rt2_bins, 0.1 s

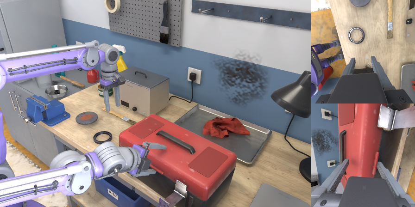R 332 -229 163, 82 -5 -57, -57 4 -82, 80. L 447 107 193, 0 0 -100, 100 -6 0, 44. Camera -179 -621 767, 68 53 -51, 62 -79 0

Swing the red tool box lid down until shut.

0 128 128 127 128 128 128 1 128 128 128 128 128 128 116
